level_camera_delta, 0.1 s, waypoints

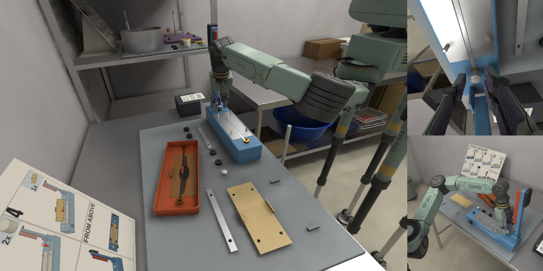R 47 370 802, -2 95 31, -100 0 -7, 31. Base. Camera 1281, -3 55 84, 100 6 0

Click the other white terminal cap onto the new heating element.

R500490495500500500500 B500500500
